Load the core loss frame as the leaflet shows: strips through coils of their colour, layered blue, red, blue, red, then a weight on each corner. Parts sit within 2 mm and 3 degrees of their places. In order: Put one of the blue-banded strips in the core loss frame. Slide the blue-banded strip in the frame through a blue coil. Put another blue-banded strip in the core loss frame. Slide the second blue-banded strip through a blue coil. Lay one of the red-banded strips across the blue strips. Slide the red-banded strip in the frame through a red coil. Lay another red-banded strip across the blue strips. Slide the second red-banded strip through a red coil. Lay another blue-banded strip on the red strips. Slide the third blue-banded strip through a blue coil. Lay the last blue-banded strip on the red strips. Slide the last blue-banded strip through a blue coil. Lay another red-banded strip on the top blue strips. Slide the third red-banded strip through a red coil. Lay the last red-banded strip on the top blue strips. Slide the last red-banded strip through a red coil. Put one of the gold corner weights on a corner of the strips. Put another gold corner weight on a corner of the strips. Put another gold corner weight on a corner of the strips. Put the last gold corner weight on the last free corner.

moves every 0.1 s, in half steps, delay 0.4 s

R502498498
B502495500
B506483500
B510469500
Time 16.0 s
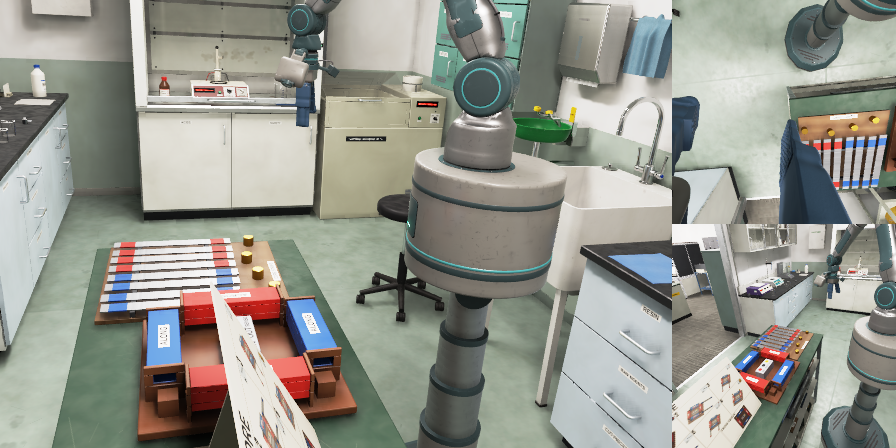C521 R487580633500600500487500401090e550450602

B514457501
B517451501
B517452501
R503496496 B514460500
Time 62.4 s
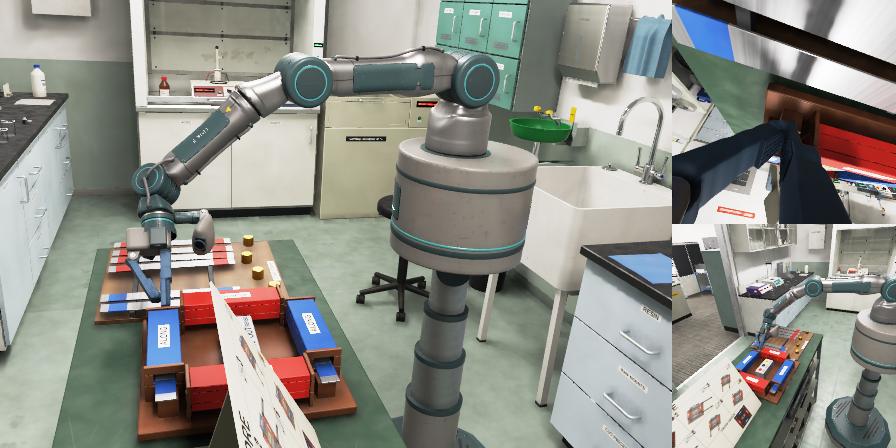C521 R429643498519571432596500526000e490543572

hold
R504496501
R501490511
R499482520498500499500
R496466524494500500500
R497456520492500500500
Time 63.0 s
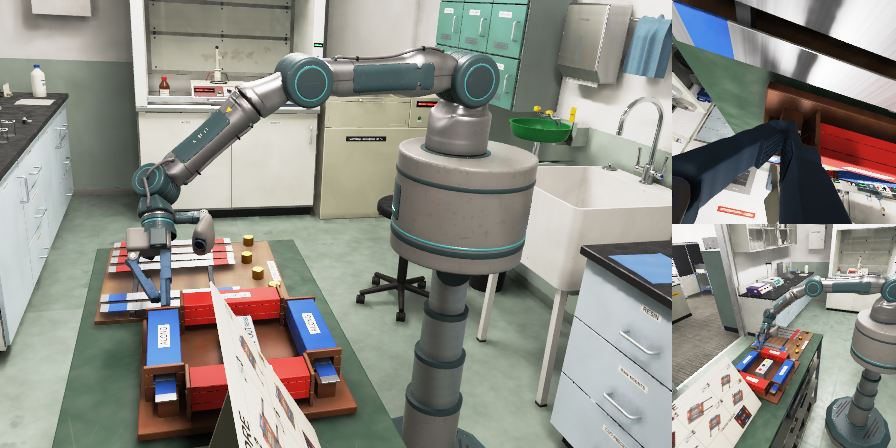C521 R430643498519570431596500526000e490543572

R501462513494500498500
R502474507
hold
hold
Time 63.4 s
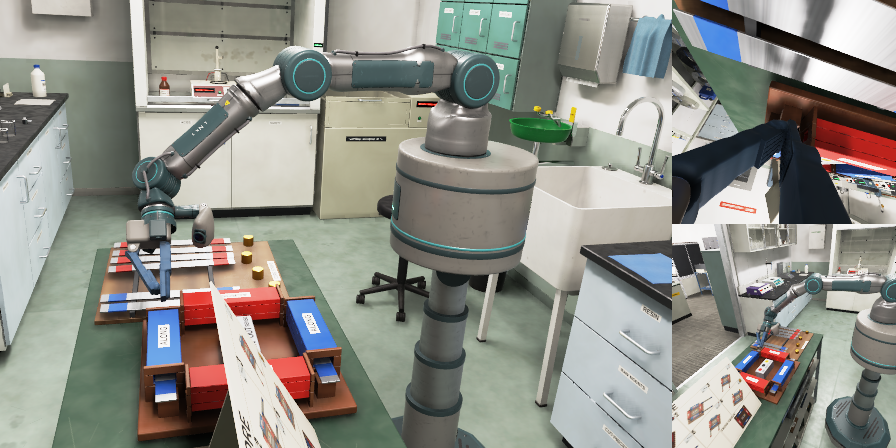C521 R429640501519569430597501526000e490540574

R503496503
hold
hold
hold
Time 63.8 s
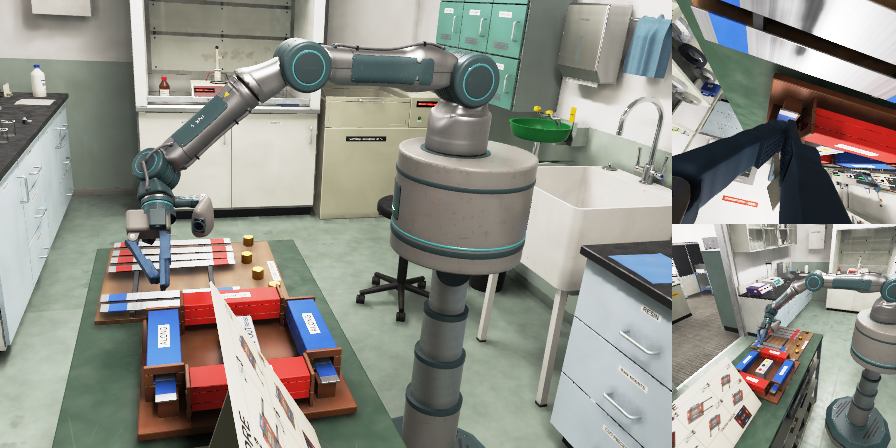C521 R428635502519567428597500526000e489536575

R502494517498508499534
R499492533498516499500
R494492550500526500500
R493496562500534500500
R493500570500538500500
R492504572500536500500
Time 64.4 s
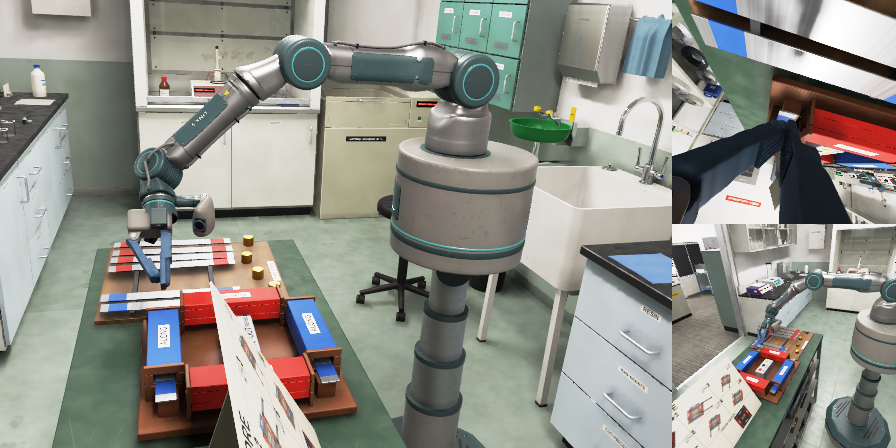C521 R428635504516567427597500522004e489534576

R493508570500536500500
R492508571502538500500
R493508571502538500500
R492506571500536500500
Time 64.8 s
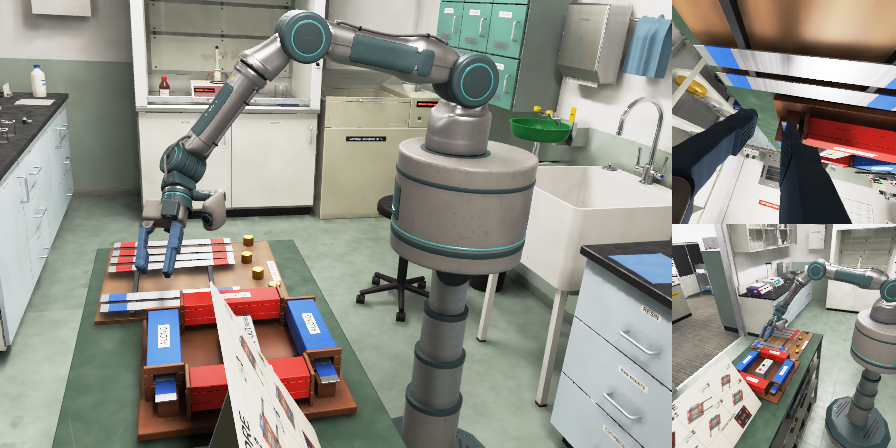C521 R426635517498566425600500497034e489521582

R493510572500536500500
R493508573500538500500
R493508573500538500500
R492508573503538501500
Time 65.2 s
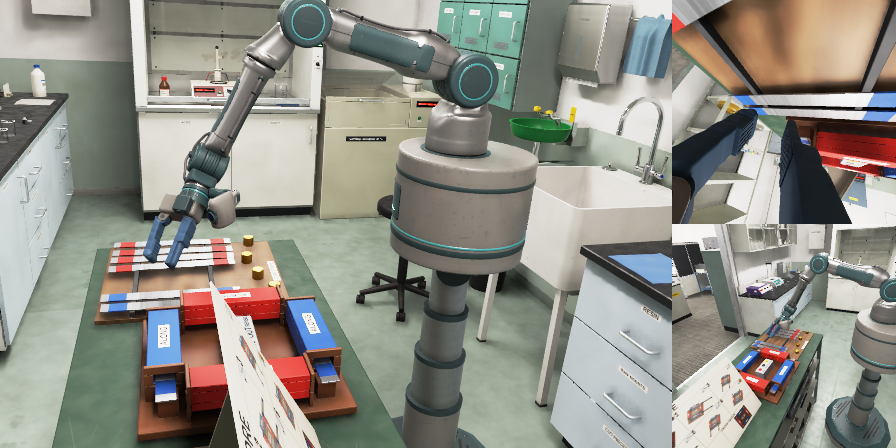C521 R424637532478567429595500470034e489514589

R492508572503536501500
R492506572500536500500
R492508573500538500500
R493508573500538500500
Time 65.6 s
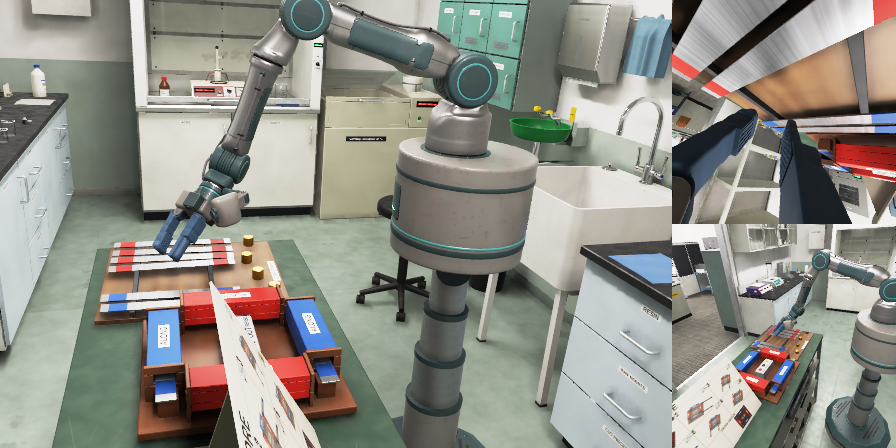C521 R422639548459567438584500445034e489510594

R495508574500538500500
R495508575502538501500
R494508575502538501500
R494508573500538500500
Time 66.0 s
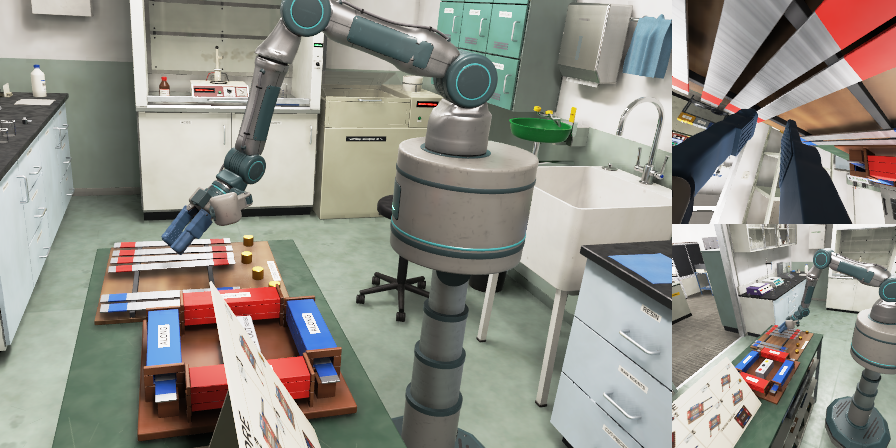C521 R420642563444567451565500424034e489509598

R495506564500534500500
R497506555502528501500
R498502537502520501500
R498500520500512500500
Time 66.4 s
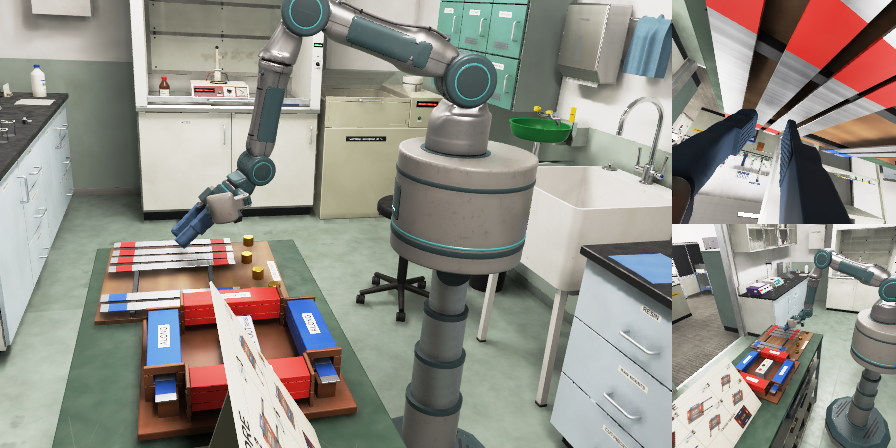C521 R418644577434567466545500411034e488509601

R500498508
hold
hold
R502496500
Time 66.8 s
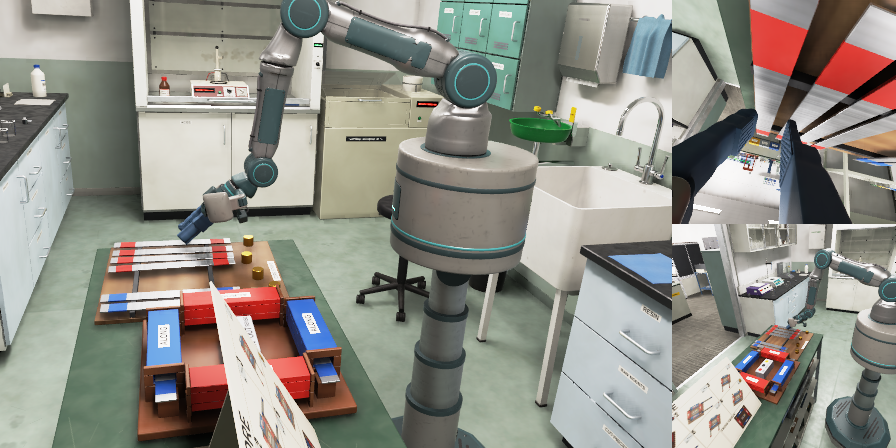C521 R417645589428567481525500403034e488510603

hold
hold
hold
R500498500
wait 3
R499500506
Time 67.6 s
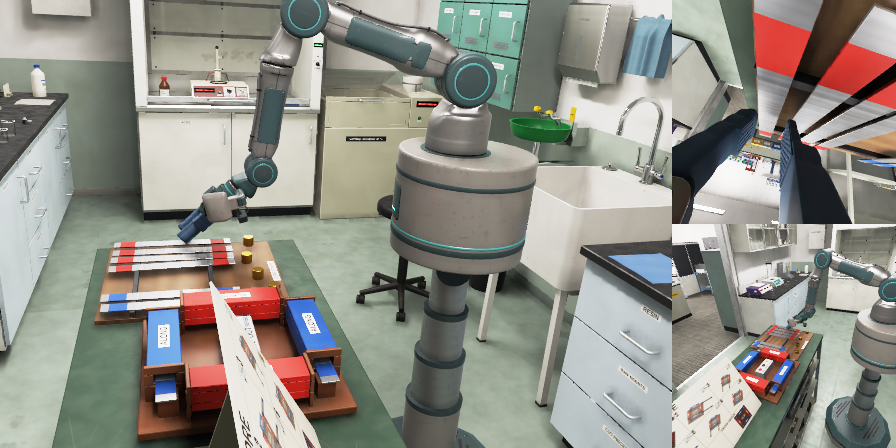C521 R417645590428567482524500403034e488510603

R495506511500502500500
R497510512
R501512506
R503514505
R501514504
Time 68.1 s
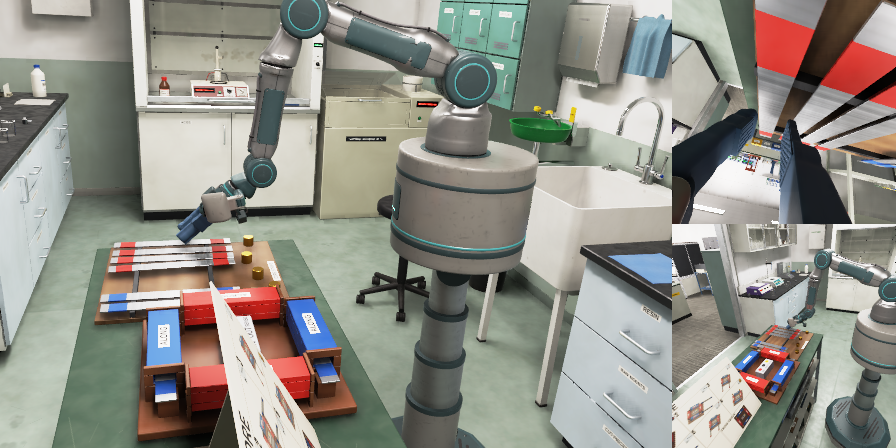C521 R416646590428567482524500403034e488510603

R501510502
R502510500
R504506501
hold
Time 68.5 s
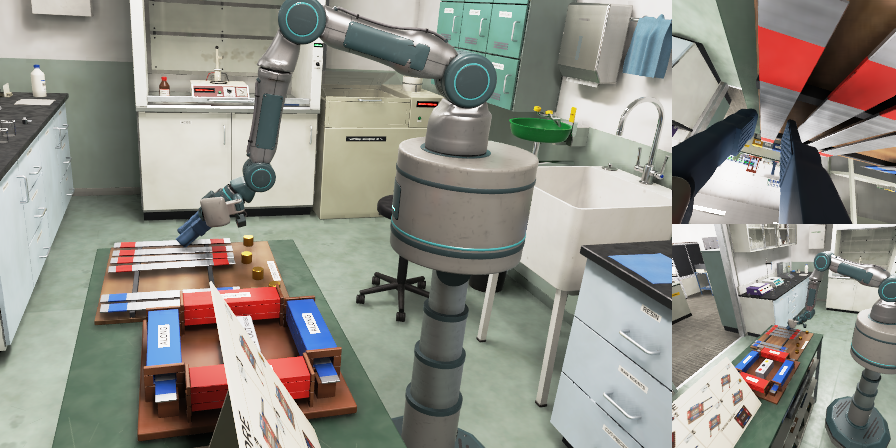C521 R416649591428567483523500403034e487513604

hold
R502498500500500500466
hold
hold
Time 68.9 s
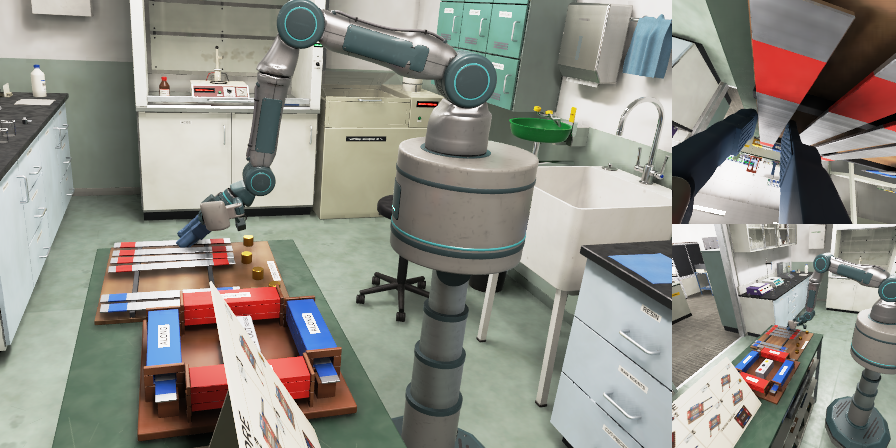C521 R416651592428567483523500403034e486516604

hold
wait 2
R502496500
R502488500
R501478502
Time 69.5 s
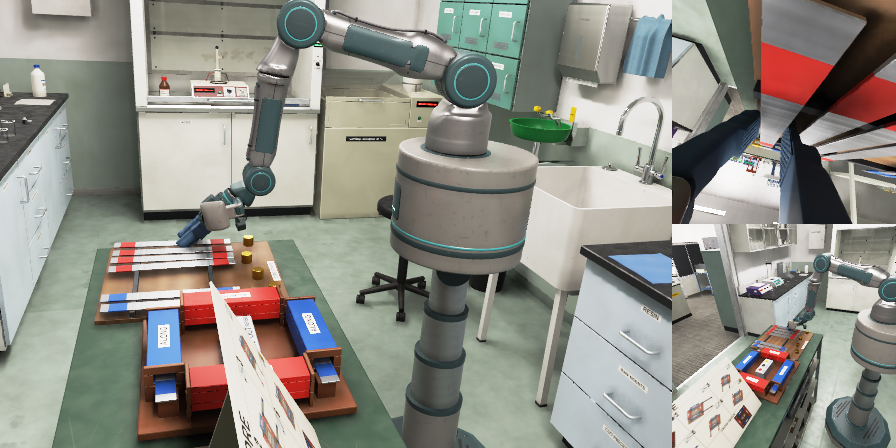C521 R416651592428567483523500403029e486516604

R502462502
R504454501
R502458500
R502472500
R500486502
R500492502500500502500
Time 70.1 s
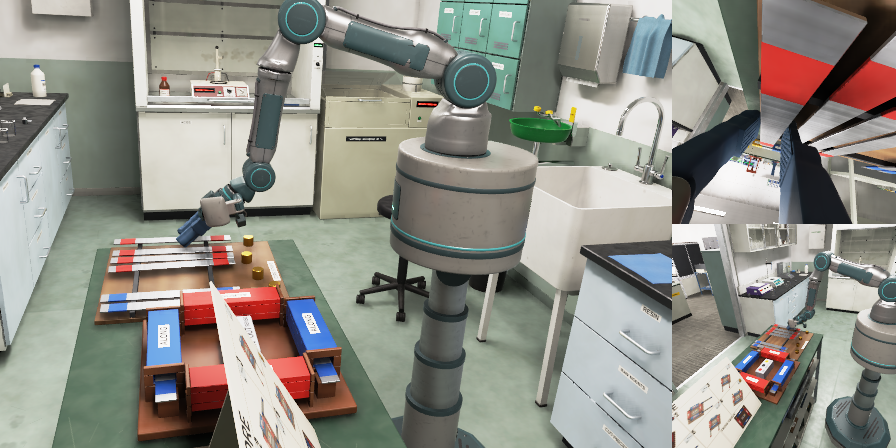C521 R416648592428567483523500403029e487512604

R502496500
R504496501
R506496499
R521494488
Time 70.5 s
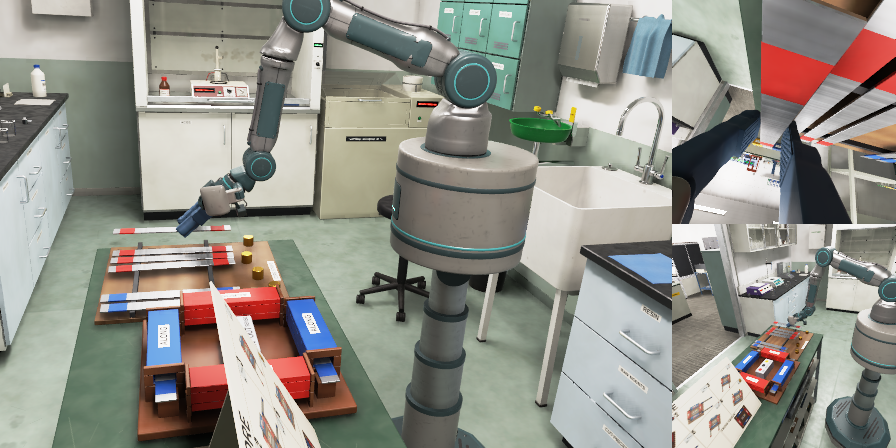C521 R416642592428567483523500403029e489507604

R543492473
R567490456
R583488443
R590488439
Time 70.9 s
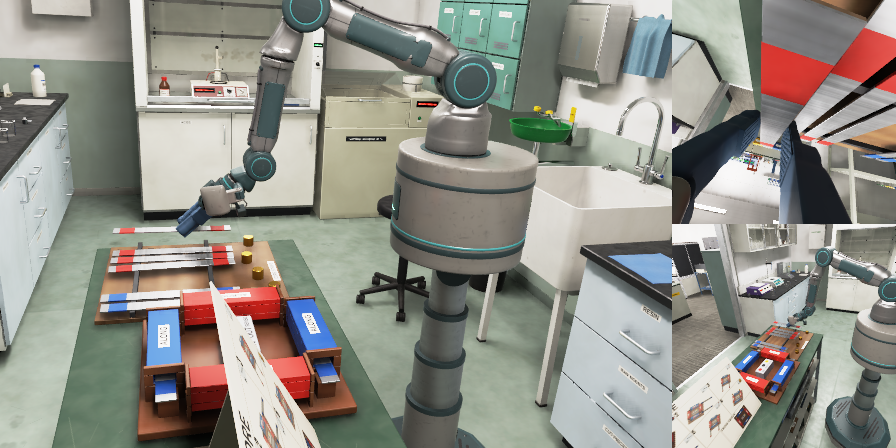C521 R416642592428567483523500403029e489507604

R590488439500498500500
R590490439
R591490440
R591488440
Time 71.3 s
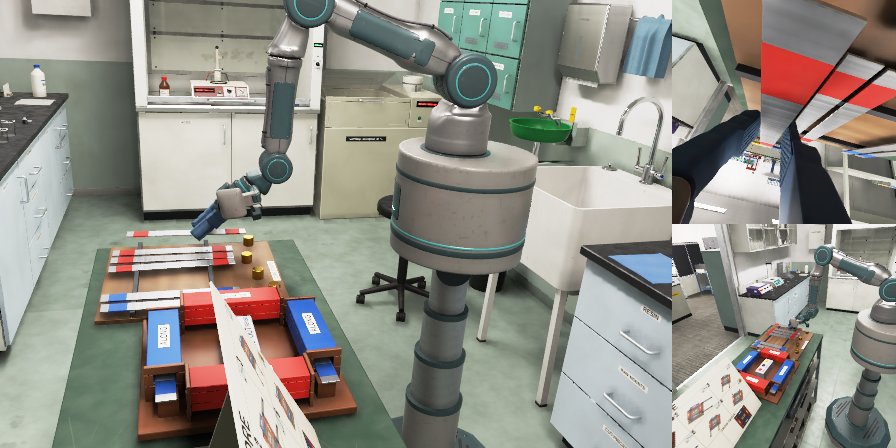C521 R426641585428567483523500403029e491503596

R591488440
R590488442500498500500
R592490442
R595488444
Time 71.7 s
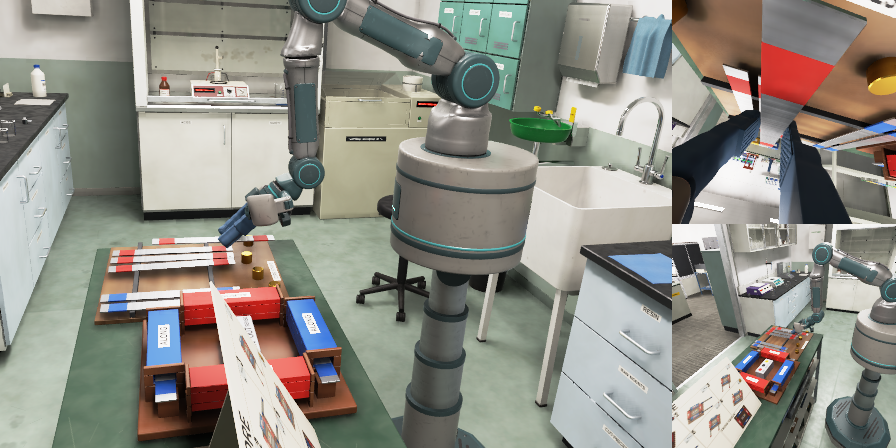C521 R445639571428567483524500403029e496501581

R594488445
R594488445500498502500
R594490445
R593488445
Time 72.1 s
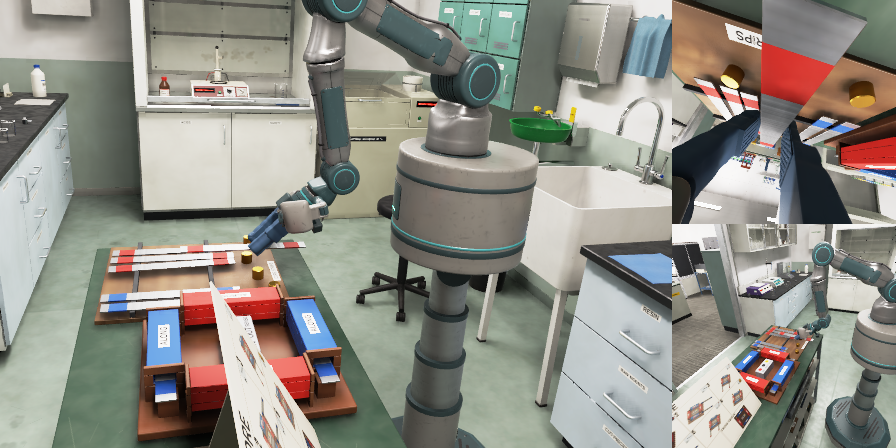C521 R467637556428567482524500403029e506499562

R593488446500498500500
R595488446
R595490447
R595492447
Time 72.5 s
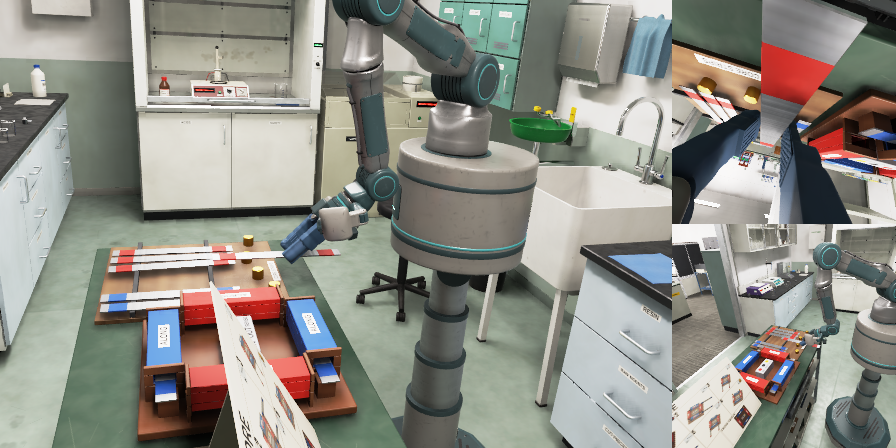C521 R487635544428567482525500403029e522499542

R593494447
R590500452500498500500
R580508457
R563524467
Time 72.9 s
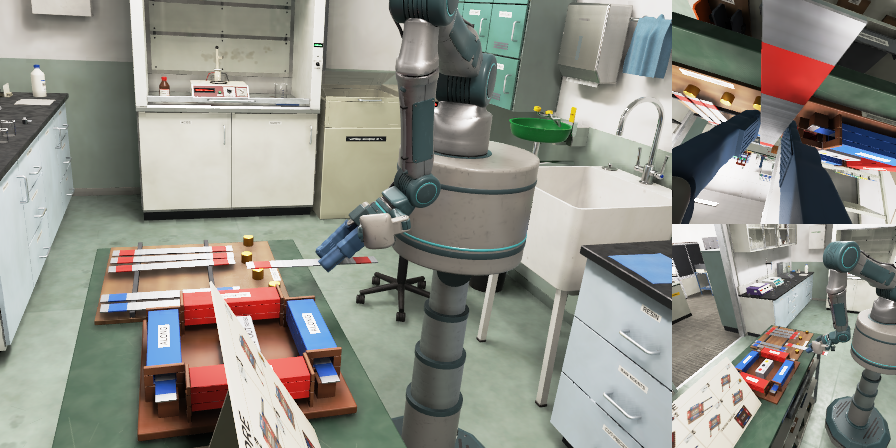C521 R507633532428567481525500403029e547497528

R540536476
R509534484
R484524491
R474512497
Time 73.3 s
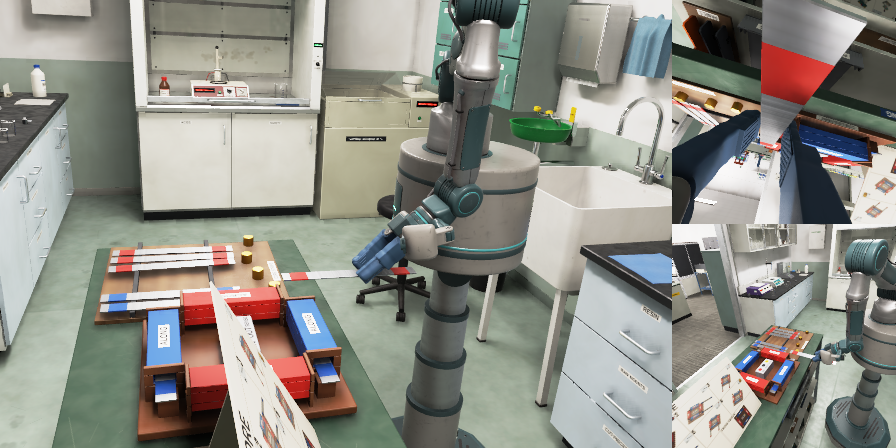C521 R524633522428567481526500403029e571497521

R480502498
R490498499
R498496499
hold
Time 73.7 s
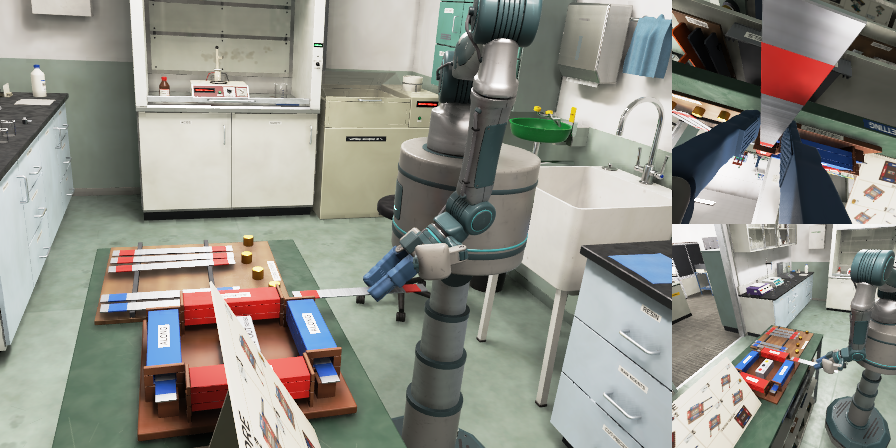C521 R529641517428567481526500403029e575504517

hold
hold
hold
R501498502
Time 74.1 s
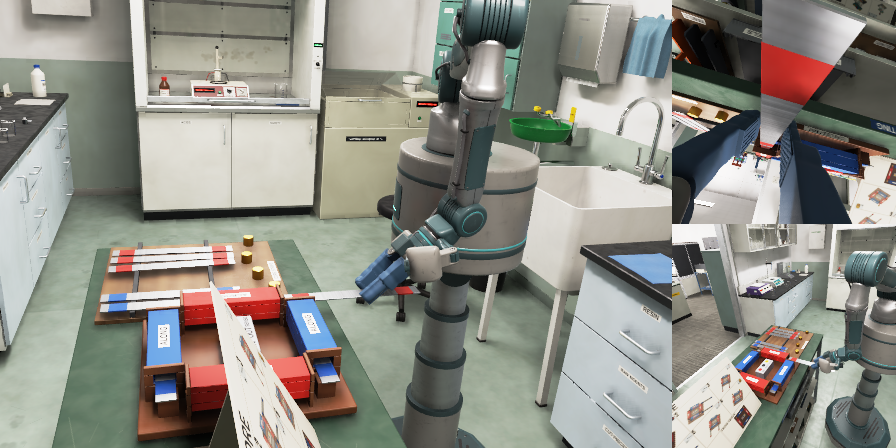C521 R526642516428567481526500403029e571505517

hold
hold
hold
R497500503
R491504502
R490502499498498501500
R490498499
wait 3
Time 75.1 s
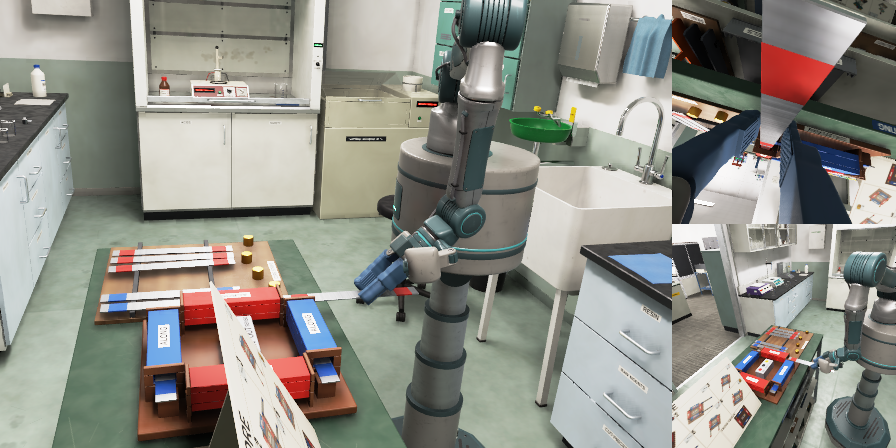C521 R525643516428567481526500403029e570505517

R500496502
R498496501500502500500
R496496499
R496496499
R494496501
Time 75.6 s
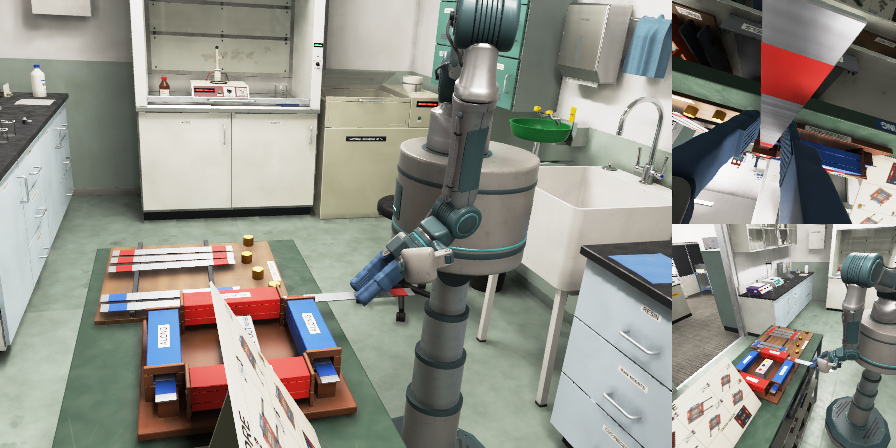C521 R523643516428567479527499404029e568506517

R494496501
R501496502
hold
hold
